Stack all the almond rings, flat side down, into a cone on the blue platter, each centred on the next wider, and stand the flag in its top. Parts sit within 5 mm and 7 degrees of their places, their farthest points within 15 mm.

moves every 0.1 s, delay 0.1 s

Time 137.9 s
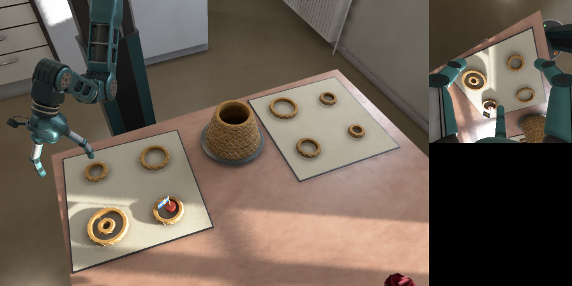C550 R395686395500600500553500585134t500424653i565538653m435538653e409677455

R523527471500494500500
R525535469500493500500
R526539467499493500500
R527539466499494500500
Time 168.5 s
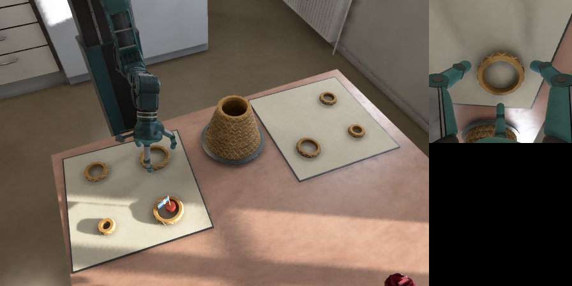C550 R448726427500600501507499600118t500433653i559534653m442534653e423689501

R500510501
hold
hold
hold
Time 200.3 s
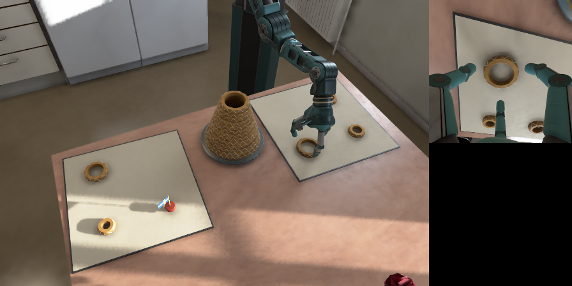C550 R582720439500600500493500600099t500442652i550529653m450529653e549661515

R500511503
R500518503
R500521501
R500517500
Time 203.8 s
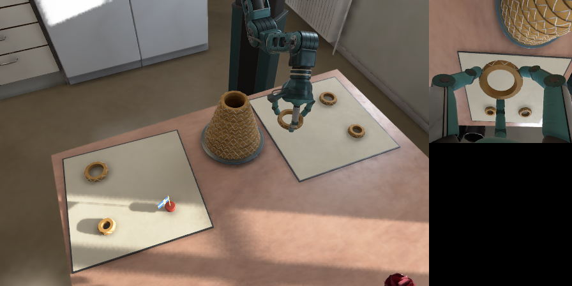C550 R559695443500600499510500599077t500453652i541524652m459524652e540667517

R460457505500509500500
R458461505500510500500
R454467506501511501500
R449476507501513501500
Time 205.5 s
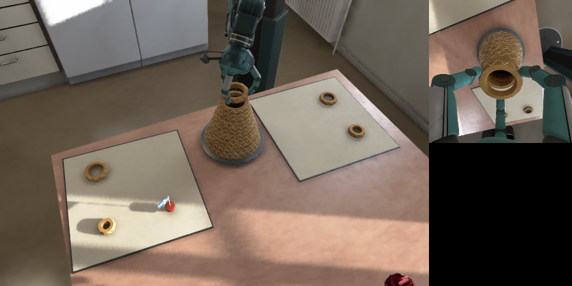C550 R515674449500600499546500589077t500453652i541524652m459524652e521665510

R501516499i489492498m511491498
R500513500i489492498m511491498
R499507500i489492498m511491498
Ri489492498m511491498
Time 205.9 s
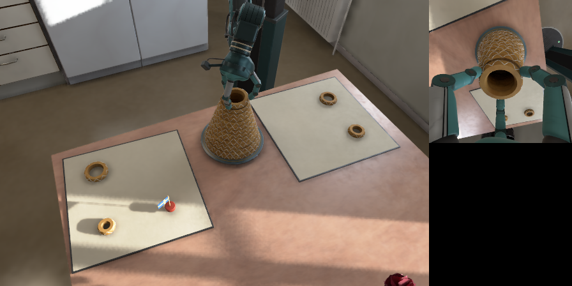C550 R515680449500600500546500589077t500453652i541524652m459524652e521667513

R500501501i489492498m511491498
Ri489492498m511491498
Ri489492498m511491498
Rt500507499i492494499m508493499
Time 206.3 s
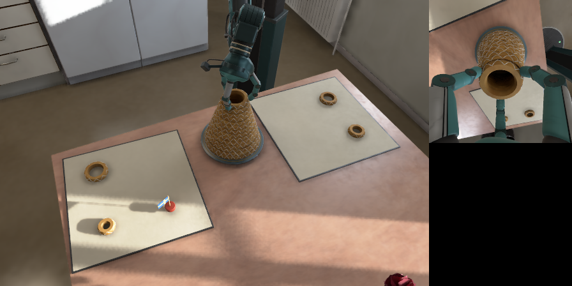C550 R515680449500600499546500589077t500453652i541524652m459524652e521668513

Rt500502500i497498500m503498500
Rt500499500i501500500m499500500
Rt500499500i501501500m499501500
Rt500498500i502501500m499501500
Rt500498500i502501500m498501500
Rt500494500i504502500m496503500
Rt500495500
Rt500497500m498501500
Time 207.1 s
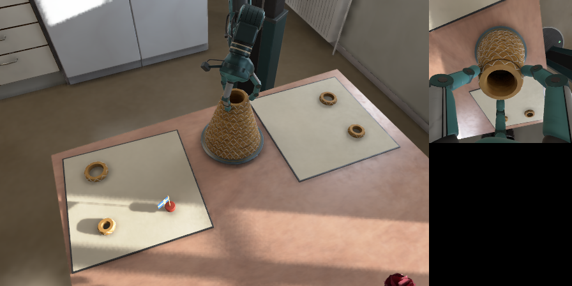C550 R515681449500600500546500589087t500448652i545526652m455526652e521668513

hold
hold
R500497500
R500492500
R501481498500499500500
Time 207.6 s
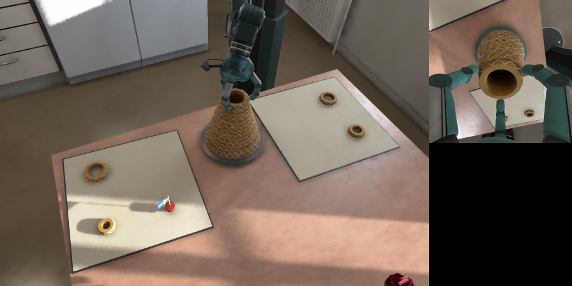C550 R515680449500600500546500589090t500446652i546527652m454527652e521668513

R503472495501497500500
R508473487501494500500
R512480481500492500500
R510490485500494500500
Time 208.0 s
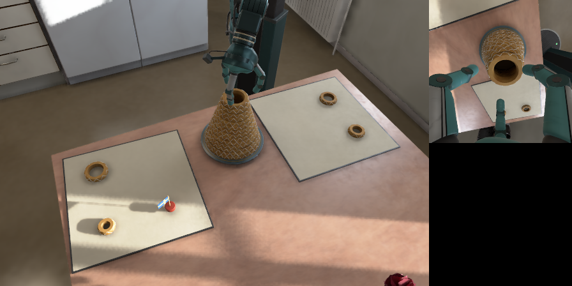C550 R518670445500600500541500591090t500446652i546527652m454527652e522661507

R506498492500497500500
R502501497
R500500499499499500500
hold
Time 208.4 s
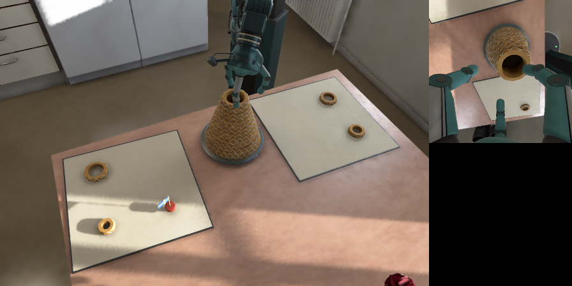C550 R520668442500600500537500593090t500446652i546527652m454527652e523658504

hold
B500500499
B496500492
B489500479
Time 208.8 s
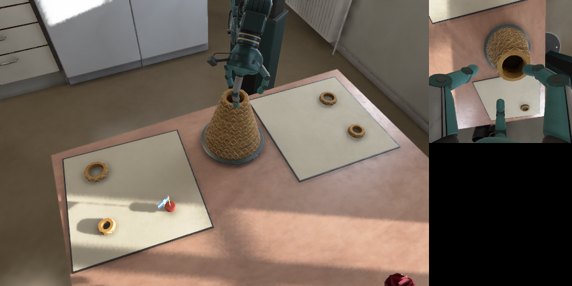C550 R520668442500600500536500593090t500446652i546527652m454527652e523658505

R499500502 B480501464
B473501450
B467502440
R501498503 B463502433
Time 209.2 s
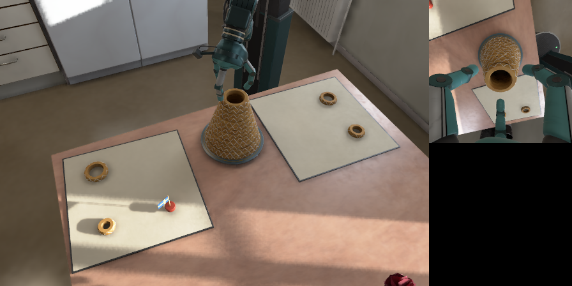C550 R508669451500600500547500588090t500446652i546527652m454527652e519658511

R500499501500501500500 B461503428
B460503426
B461503428
R500500499 B464502434
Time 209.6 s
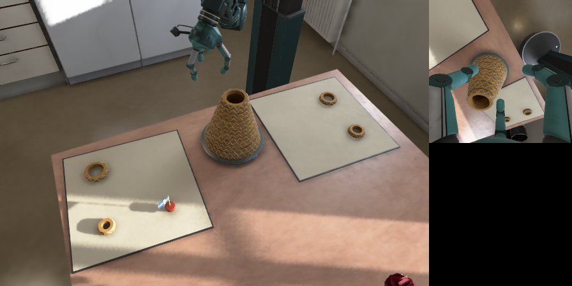C550 R490668472500600500565500576090t500446652i546527652m454527652e514658527

B469502442
B474501452
B481501465
R500501498 B489501480
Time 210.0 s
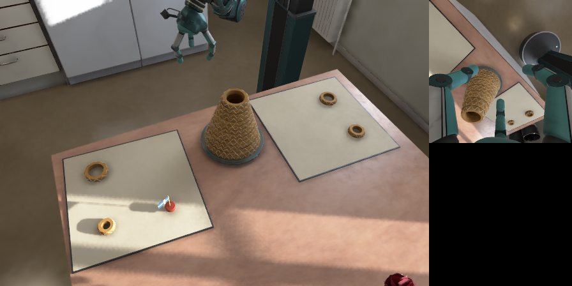C550 R481668490500600500577500564090t500446652i546527652m454527652e513658541

B498500492
R499502498 B507500499
B517500500
B527500500
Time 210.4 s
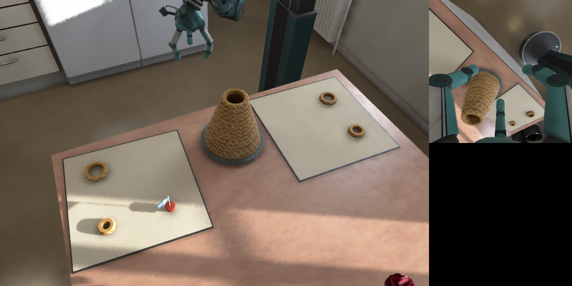C550 R479668491500600500578500562090t500446652i546527652m454527652e513658544

R497501499 B536500499
B545500498
B552500498
R498501499500499500500 B558500499
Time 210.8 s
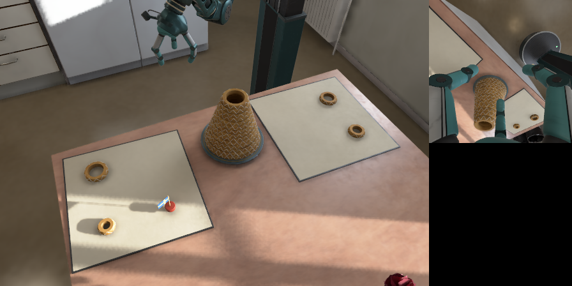C550 R464668484500600500578500562090t500446652i546527652m454527652e500658538

B563500500
B568500500
B569500501
B570500501
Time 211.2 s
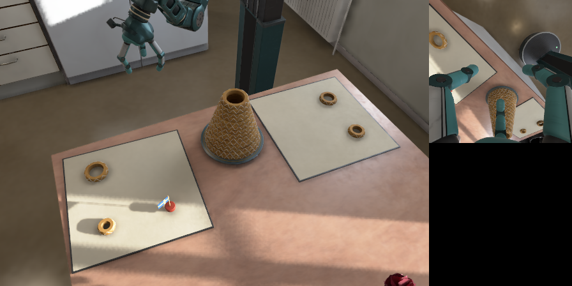C550 R438668473500600500578500563090t500446652i546527652m454527652e475658527

B569500501
B567500501
B563500501
B559500501
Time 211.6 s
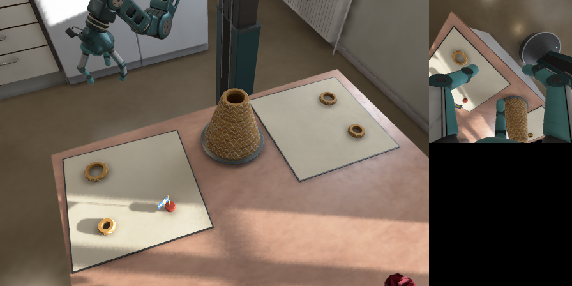C550 R411669461500600500577500563090t500446652i546527652m454527652e448658515

B552500500
B545500500
B536500500
B527500501
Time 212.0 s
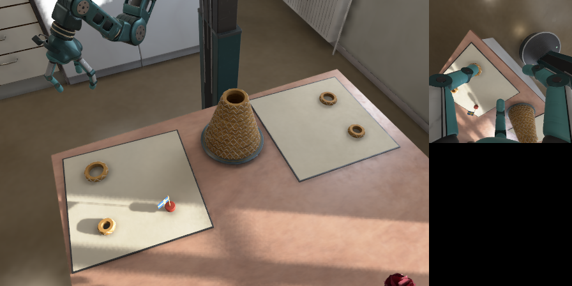C550 R392669452500600500577500563090t500446652i546527652m454527652e428658506

B517500500
B508500501
B506500509
B513500524
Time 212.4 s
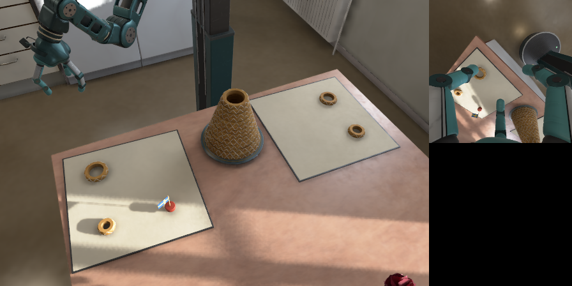C550 R386669450500600500577500563090t500446652i546527652m454527652e420658503

R501500499 B523501542
B531502555
R496503495 B537502563
B539502566
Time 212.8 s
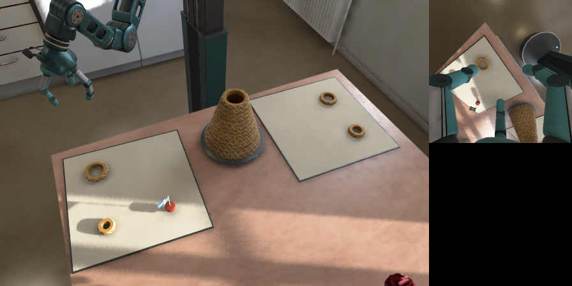C550 R395668436500600500568501573090t500446652i546527652m454527652e420658494

B538502565
B533502559
B526501546
R501499502 B517501530
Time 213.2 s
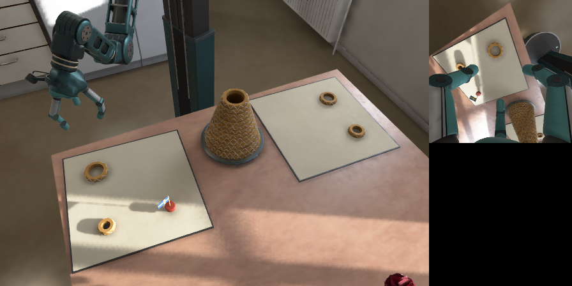C550 R407669416500600500554500584090t500446652i546527652m454527652e422658479

B508501512
R499499503
hold
hold
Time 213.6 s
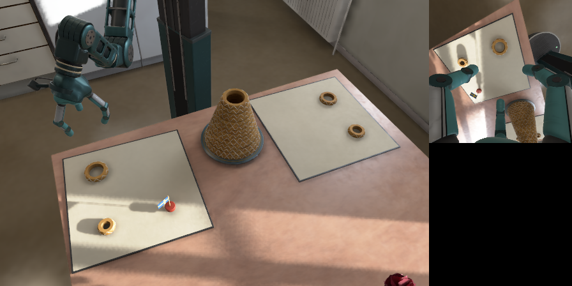C550 R409669413500600500551500586090t500446652i546527652m454527652e423658474

hold
hold
hold
hold
